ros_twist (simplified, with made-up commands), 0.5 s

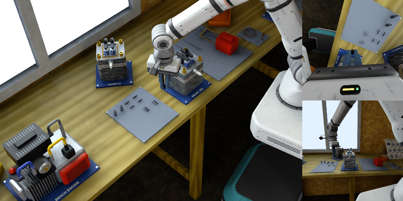R 475 300 122, 0 0 -100, 96 27 0, 9. Base. Camera -150 1203 1247, 41 -53 -74, -83 -56 -6

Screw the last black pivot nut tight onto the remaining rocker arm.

twist: {linear: {x: 0.000, y: -0.155, z: 0.143}, angular: {x: 0.00, y: 0.00, z: 1.94}}
gripper: {position: 0.006}
cmd_vel: {linear: {x: 0.000, y: 0.000}, angular: {z: 0.000}}
